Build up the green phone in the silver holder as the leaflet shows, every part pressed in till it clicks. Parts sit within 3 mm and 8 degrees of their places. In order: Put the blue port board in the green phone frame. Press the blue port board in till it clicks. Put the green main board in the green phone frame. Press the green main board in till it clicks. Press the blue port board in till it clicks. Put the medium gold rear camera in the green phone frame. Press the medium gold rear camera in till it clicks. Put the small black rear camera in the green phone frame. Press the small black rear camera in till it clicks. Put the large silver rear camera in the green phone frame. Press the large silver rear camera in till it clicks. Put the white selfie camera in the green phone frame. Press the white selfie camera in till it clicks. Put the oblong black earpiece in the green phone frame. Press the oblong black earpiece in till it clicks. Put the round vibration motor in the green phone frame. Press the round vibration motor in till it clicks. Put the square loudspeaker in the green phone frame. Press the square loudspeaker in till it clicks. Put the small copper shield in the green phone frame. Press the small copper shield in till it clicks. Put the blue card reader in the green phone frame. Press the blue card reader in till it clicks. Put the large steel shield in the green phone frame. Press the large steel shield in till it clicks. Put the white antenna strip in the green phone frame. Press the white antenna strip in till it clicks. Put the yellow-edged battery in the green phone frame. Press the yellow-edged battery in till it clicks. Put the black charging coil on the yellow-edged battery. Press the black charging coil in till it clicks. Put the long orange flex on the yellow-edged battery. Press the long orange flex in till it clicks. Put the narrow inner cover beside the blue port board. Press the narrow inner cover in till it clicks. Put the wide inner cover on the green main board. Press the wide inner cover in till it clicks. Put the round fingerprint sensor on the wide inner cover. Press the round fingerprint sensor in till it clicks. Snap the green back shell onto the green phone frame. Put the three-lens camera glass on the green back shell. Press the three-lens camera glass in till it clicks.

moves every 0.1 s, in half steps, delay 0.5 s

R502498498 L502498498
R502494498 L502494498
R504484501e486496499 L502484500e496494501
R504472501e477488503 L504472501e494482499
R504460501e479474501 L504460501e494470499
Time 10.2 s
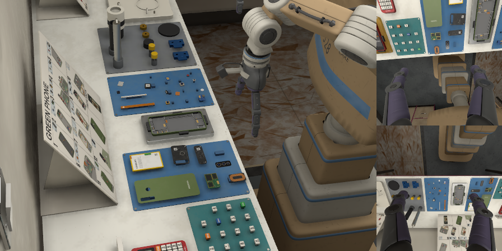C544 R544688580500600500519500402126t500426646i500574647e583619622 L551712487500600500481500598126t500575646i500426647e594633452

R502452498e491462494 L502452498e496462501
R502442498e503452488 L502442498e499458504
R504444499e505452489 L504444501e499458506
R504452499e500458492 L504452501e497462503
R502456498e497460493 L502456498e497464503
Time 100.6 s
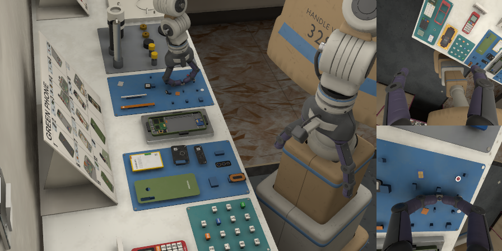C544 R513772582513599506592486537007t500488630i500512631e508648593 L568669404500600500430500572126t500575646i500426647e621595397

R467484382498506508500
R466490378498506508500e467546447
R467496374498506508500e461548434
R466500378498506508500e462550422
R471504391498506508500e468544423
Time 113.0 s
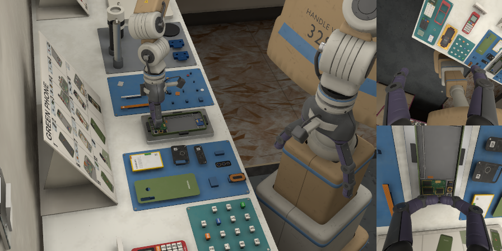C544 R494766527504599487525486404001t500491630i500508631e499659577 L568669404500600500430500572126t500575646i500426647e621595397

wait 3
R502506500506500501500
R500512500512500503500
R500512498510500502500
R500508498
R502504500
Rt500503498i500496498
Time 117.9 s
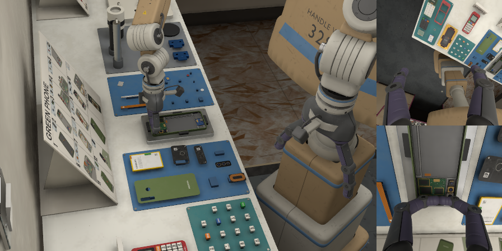C544 R493770526501600495525495403000t500493628i500506629e498664571 L568669404500600500430500572126t500575646i500426647e621595397

R521490609504500501500
R522498612504500501500
R520504605
R517508588502500500500
R513510571
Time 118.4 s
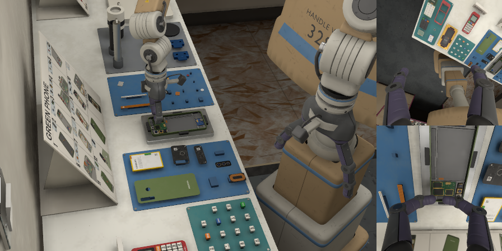C544 R494765536501600496525496403012t500486630i500514631e500658579 L568669404500600500430500572126t500575646i500426647e621595397

R509508549502500500500
R506506530
R504504517
R505502507
hold
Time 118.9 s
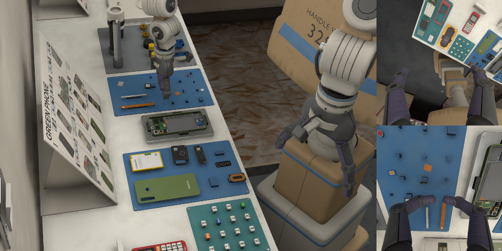C544 R499765563501600499525499403012t500485630i500514631e506647591 L568669405500600500430500572126t500575646i500426647e621595397

hold
hold
hold
hold
R502510500t500506500i500495500
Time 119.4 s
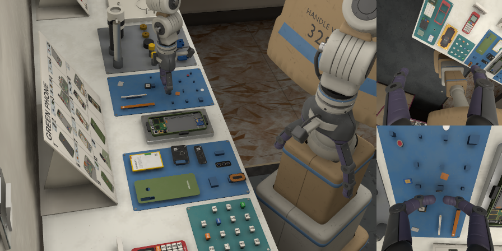C544 R500768571501600500525500403012t500485630i500514631e508646592 L568669404500600500430500572126t500575646i500426647e621595397

R502524500502500502500
R502520500i500495500
Rt500504500i500495500
R502500498t500503500i500495500
R502502498t500504500i500495500
Rt500501499i500497499
Rt500502498i500496497
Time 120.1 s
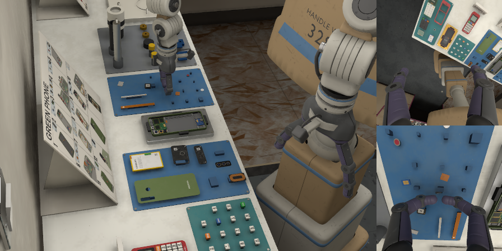C544 R500770570500600500525500403005t500490630i500511631e507648592 L568669404500600500430500572126t500575646i500426647e621595397

Rt500502498i500495497
Ri500496498
R504498501
hold
R502498500
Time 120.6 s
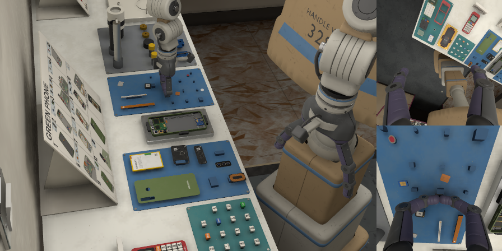C544 R500772570500600500525500403000t500493631i500507632e507650591 L568669404500600500430500572126t500575646i500426647e621595397

R500498498
R499498496
R497498493i500497498
R497498493
R499498494t500501499
R499498494
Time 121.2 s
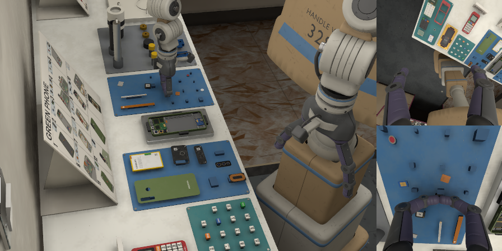C544 R500772570500600500525501403000t500493630i500506631e507650591 L568669404500600500430500572126t500575646i500426647e621595397

hold
hold
hold
R502494500t500500499i500499499
R502490500t500497500i500503500
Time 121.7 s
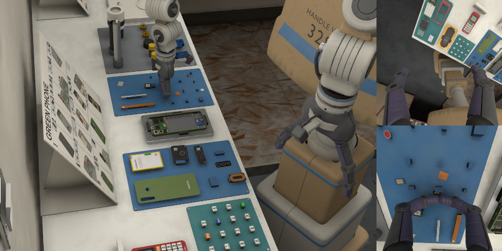C544 R499773569500600500525500403000t500493630i500506631e506651590 L568669404500600500430500572126t500575646i500426647e621595397

R502484500t500493500i500508500
R502480500t500492500i500509500
R502482500
R504486501500498500500t500496500i500505500
R506490501500490500500
R507492504498480500500
R507494504498478500500
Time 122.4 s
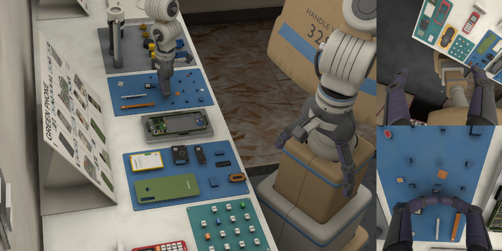C544 R499771569500600500525500403002t500490630i500508630e506650591 L568669404500600500430500572126t500575646i500426647e621595397

R507494504500480500500
R506496501500486500500
R504496501500492500500
hold
hold
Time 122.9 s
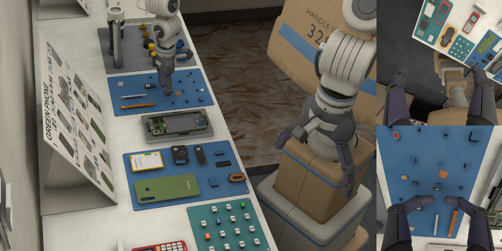C544 R499769569500600500532500405017t500483630i500516630e507647592 L568669404500600500430500572126t500575646i500426647e621595397

R504498499
hold
hold
hold
R503508505500524500500
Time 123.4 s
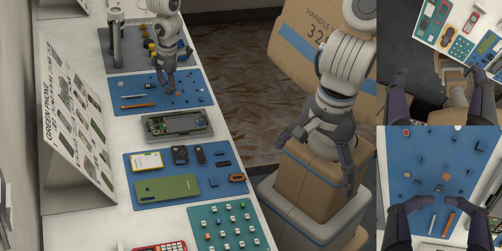C544 R500768569500600500542500409017t500483630i500517630e507647592 L568669404500600500430500572126t500575646i500426647e621595397

R504518509500544500500
R503522507500534500500
R502516502
R502510500
R504504501t500506500i500495500
hold
Ri500495500
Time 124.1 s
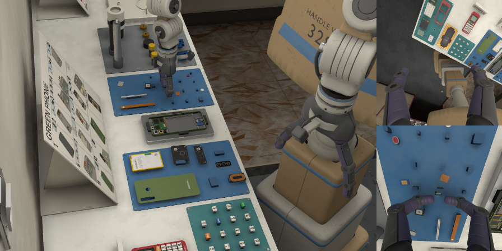C544 R500771570500600500524500403017t500483630i500517630e507649591 L568669404500600500430500572126t500575646i500426647e621595397

Rt500499500i500498500
Rt500500499i500497498
Rt500502498i500495497
hold
Ri500495498
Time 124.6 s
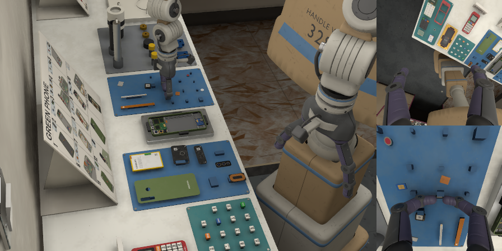C544 R500774571500600500522500403010t500487630i500514631e507651591 L568669404500600500430500572126t500575646i500426647e621595397

hold
hold
R502490500t500503498
R502480500
R502468500
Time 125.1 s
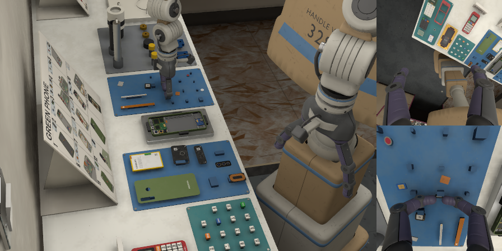C544 R500774571500600500522500403010t500486630i500512630e507651591 L568669404500600500430500572126t500575646i500426647e621595397

R502462498500498500500
R502468492500486500500
R499480485500468500500
R497488479500450500500
R496490472498438500500
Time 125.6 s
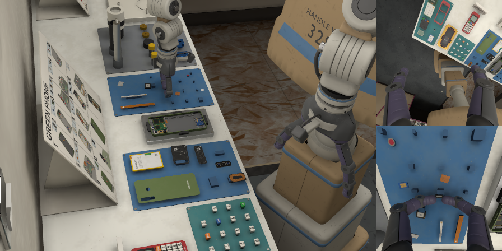C544 R500771571500600500522500403009t500487630i500512631e507650591 L567669404500600500430500572126t500575646i500426647e621595397

R496490470498430498500
R497488469498426500500
R497490469500426500500
R495492466500424500500
R495492468500424498500
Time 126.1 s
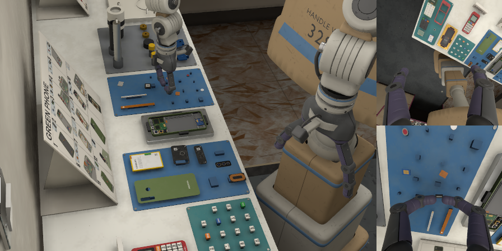C544 R500766567500600500547500412009t500487630i500512631e507646592 L568669404500600500430500572126t500575646i500426647e621595397

R495492468500424498500
R497494469500424500500
R497496469500424500500
R497496467500424498500
R495496466500424498500
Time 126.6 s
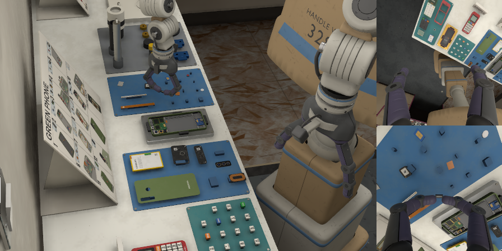C544 R498764559502600499592498460009t500487630i500512631e506648590 L568669404500600500430500572126t500575646i500426647e621595397

R495496466500422500500
R497498467500422500500e484516470
R497500469500424498500
R495500468502424500500
R497500469502426500500
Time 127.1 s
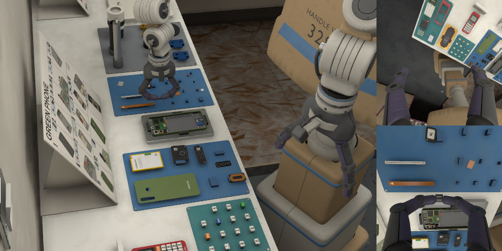C544 R496763550503600501596497527009t500487630i500512631e503652586 L568669404500600500430500572126t500575646i500426647e621595397

R497500467500422500500
R497502467500422500500
R497502469502424500500
R496502472502434500500
R497502475502442500500
